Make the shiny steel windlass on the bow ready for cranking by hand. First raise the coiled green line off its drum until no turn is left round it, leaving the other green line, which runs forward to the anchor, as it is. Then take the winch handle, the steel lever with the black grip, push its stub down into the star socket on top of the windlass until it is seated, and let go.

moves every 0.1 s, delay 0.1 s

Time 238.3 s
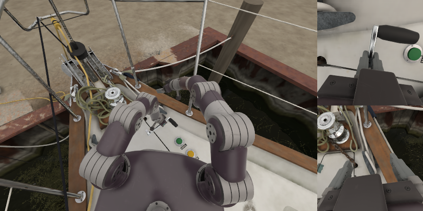C557 R512680406452572550572500569094e547597322 L514744366526594523566500425013e491626333

L493472510502486493500
L492480512502483491500
L491482514502483491500
L489483516502483491500
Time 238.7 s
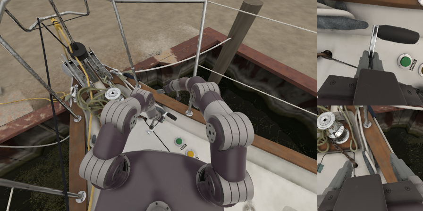C557 R512682406452572550572500569094e547598323 L511735370531590531580494440013e487618331

L488483516502483491500
L487484517503483491500
L486484517503483491500
L486484517504483491500
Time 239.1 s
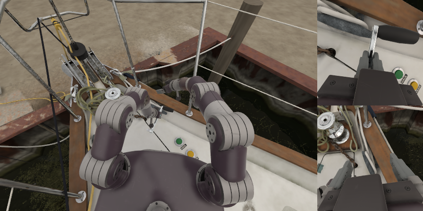C557 R512682406452572550572500569094e547598323 L506729378533584543591484462013e482614331

L484484516504483491500
L482485516504484491500
L481486517504483491500
L480486516504483491500
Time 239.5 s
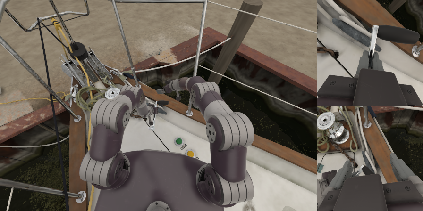C557 R512682406452572550572500569094e547598322 L499724385531577555595473484013e477613331

L479486516505484491500
L478486516505484491500
L476487516506483492500
L475487516506483492500
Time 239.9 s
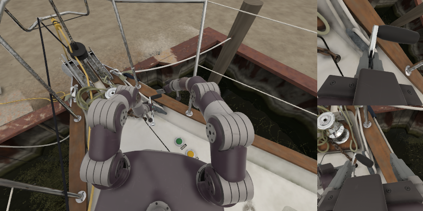C557 R512682406452572550572500569094e548598322 L490719392525569567592462505013e473612331

L473487515506483492500
L473486514506484492500
L473486513507485492500
L483491508505490495500
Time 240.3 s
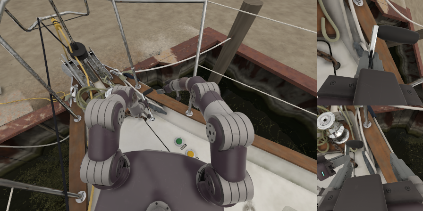C557 R512682406452572550572500569094e548598322 L478714398515561578584450523013e469613331

hold
hold
L501497499
L499496500501499499500
L488493505503494496500
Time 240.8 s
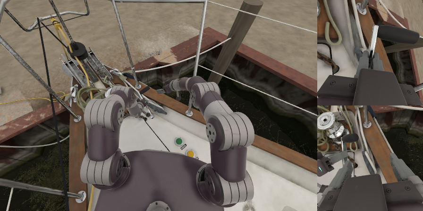C557 R512682406452572550572500569094e548598322 L475713399511558581581447526013e467613331

L476489509506488493500
L468487511507484492500
L466487510508483492500
L465487510509483493500
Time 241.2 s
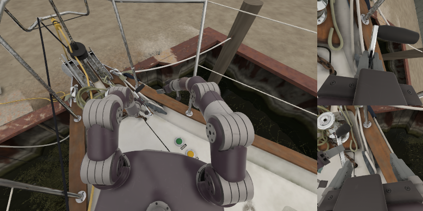C557 R512682406452572550572500569094e548598322 L467710403503552585572439534013e464614331

L464487509509483493500
L463487508508484493500
L463487507509484493500
L462487505510483494500
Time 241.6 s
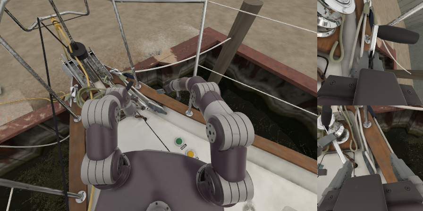C557 R512682406452572550572500569094e548598322 L452706406487542590555428542013e460615331

L461487503509483494500
L460487503509484494500
L459487502510484495500
L459488500511483495500
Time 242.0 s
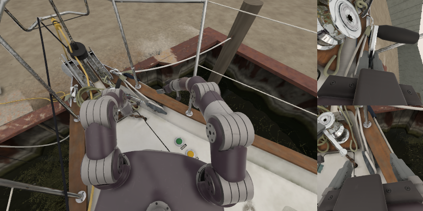C557 R512682406452572550572500569094e548598322 L435701408468533589538418544013e457618331

L458488498510483495500
L458490497510484496500
L457491496511484497500
L457493494511483497500
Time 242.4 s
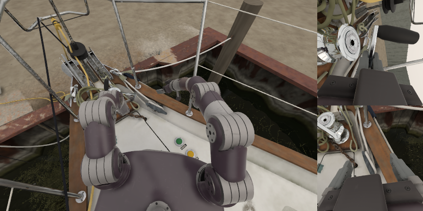C557 R512682406452572550572500569094e548598322 L418698408449523583522410539013e452621331

L456494492511483496500
L456496490511484497500
L456498489511484498500
L457500488511483498500
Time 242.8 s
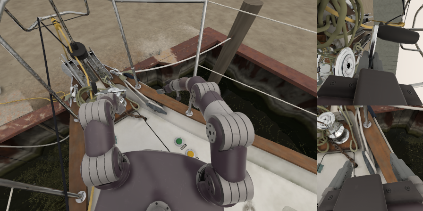C557 R512682406452572550572500569094e548598322 L399697405431514571509404528013e447627331

L458502487511484498500
L465503487509487499500
L474502489507490500500
L486500494504494500500
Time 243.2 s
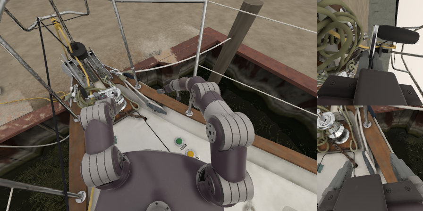C557 R512682406452572550572500569094e548598322 L382699400417507556502401515013e443636331

hold
hold
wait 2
L500496500
L500495500
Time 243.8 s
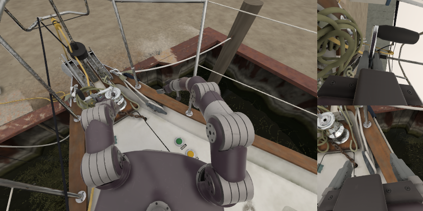C557 R512682406452572550572500569094e548598322 L378699399414506551501401513013e442639330

hold
hold
hold
L500501499501500501500
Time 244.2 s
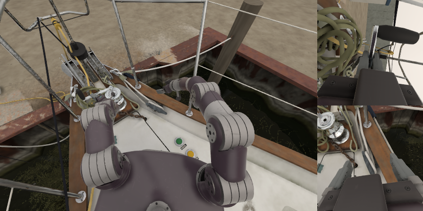C557 R512682406452572550572500569094e548598322 L378699399414506551501401513013e442639331

L499506499
L498508500
L499508500501500501500
L500505500
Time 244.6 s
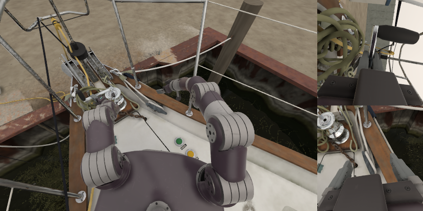C557 R512682406452572550572500569094e548598322 L378702399414505551501401512013e441643330

L501503499
L500500499
L500500499
L500499499
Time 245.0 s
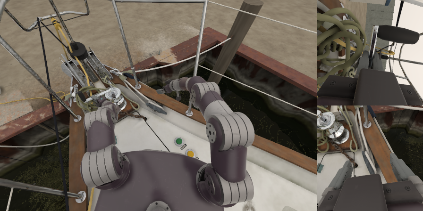C557 R512682406452572550572500569094e548598322 L378705399414504551502401511013e442647329

L501499499499499501500
L500499500
L499498501
L498498501
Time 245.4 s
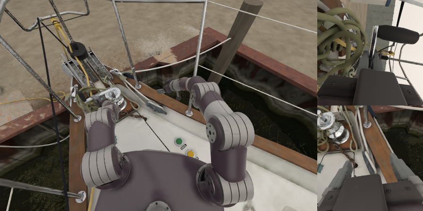C557 R512682406452572550572500569094e548598322 L377705400414505551501401511013e442647329

L498498501
L499498501
hold
L501498500
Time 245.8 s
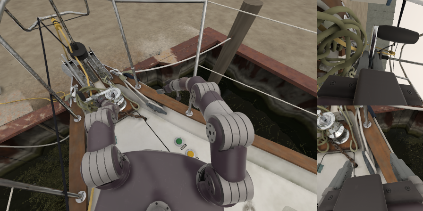C557 R512682406452572550572500569094e548598322 L377705400414505551501401511013e441648329

L503498500
L503498501
L502498501
L502499500502500501500
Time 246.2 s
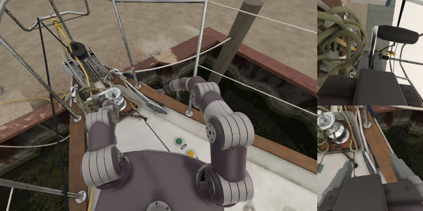C557 R512682406452572550572500569094e548598322 L377705400414505550501401512013e442649330

L502500499503500501500
L502501498504500501500
L502502498504500500500
R500499499 L502502498505500500500
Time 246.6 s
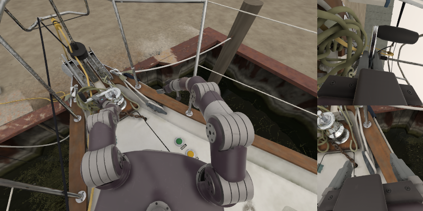C557 R512682406452572550572500569094e548598322 L377707400413502550502400508013e442651329

L502502497505500500500
L503501497505500500500
L503500497504500500500
L502498498
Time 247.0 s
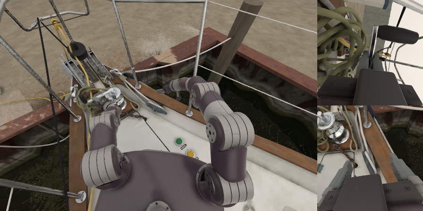C557 R512682406452572550572500569094e548598322 L378709398413500549501400501013e443656327

L502498499
hold
R501499499 L502498499500501500500
hold
hold
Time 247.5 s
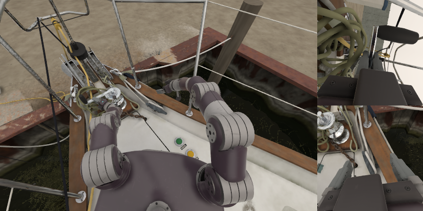C557 R512682406452572550572500569094e548598322 L378709398412499548502400501013e443657327

L501499500500502501500
L501500501
L501501501499502501500
L501501501499502501500
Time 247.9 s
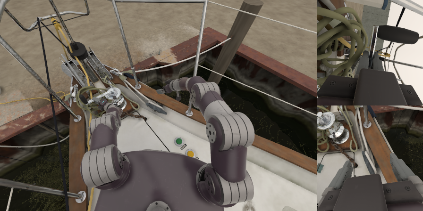C557 R512682406452572550572500569094e548598322 L378710398413498549502400501013e443658326

L501502500e499506498
L501503499
L501503499
L501502499500501501500
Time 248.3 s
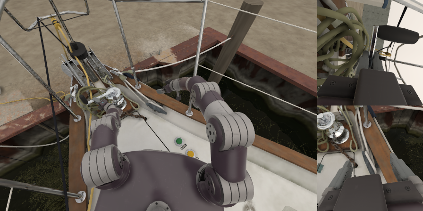C557 R512681406452572550572500569094e548597322 L378711399413499550503400502013e443660326

R500499499 L501501500
L501501500
L502500499
hold
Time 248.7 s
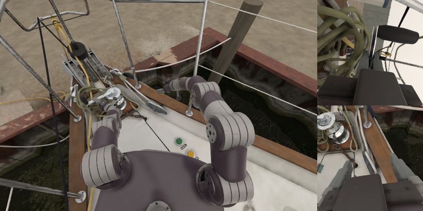C557 R512681406452572550572500569094e548597322 L377712399414499551502400500013e443663325

hold
L502499499
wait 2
L502499499498500502529
hold
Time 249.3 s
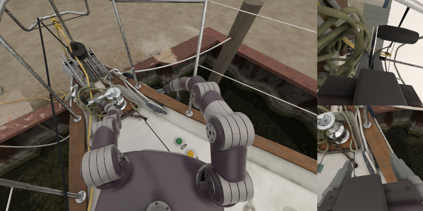C557 R512681406452572550572500569094e548597323 L377712399414499550502400500014e443663325

hold
hold
L502500497
R500499499 L507500494
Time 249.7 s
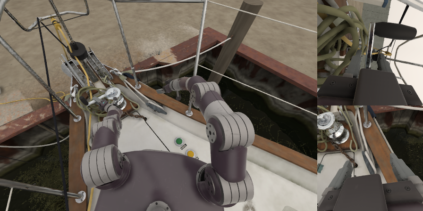C557 R512681406452572550572500569094e548597322 L378712399414498550503400501042e443663325

L514499490
L522498485e508480508
L527496481
L528490475
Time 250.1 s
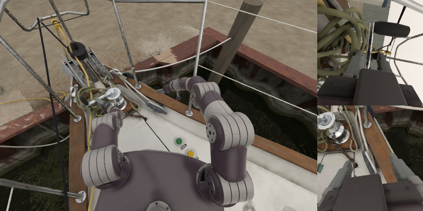C557 R512681406452572550572500569094e548598322 L385713395414498551504400502042e445659327

L526483469
L523475465
L520472464
L515475468
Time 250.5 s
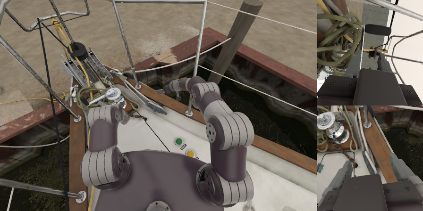C556 R509673408452572550572500569094e544589324 L392696385414498552503400502042e446634331

L511481475
L506489485
hold
hold
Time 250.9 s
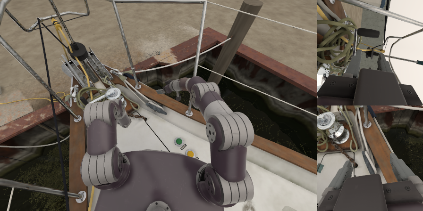C556 R508673408452572550572500569094e544589324 L395690377414498551503400502042e449624331

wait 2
L501499499
hold
L501500500
hold
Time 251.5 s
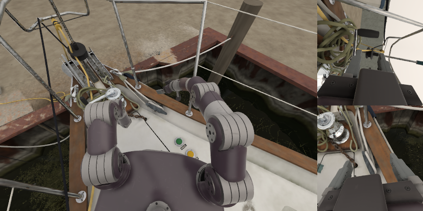C556 R508673408452572550572500569094e544589324 L396690376414498551503400502042e449624331

hold
L500498499
hold
hold
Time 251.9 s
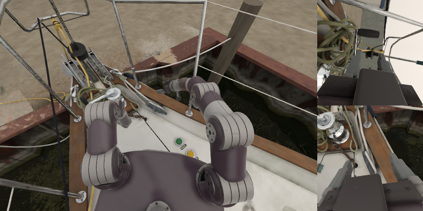C556 R508673408452572550572500569094e544589324 L396690376414498551503400502042e449624331

hold
hold
hold
hold
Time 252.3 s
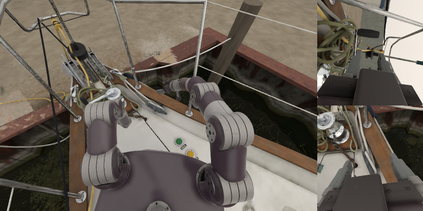C556 R508673408452572550572500569094e544589324 L396690376414498551503400502042e449624331

done
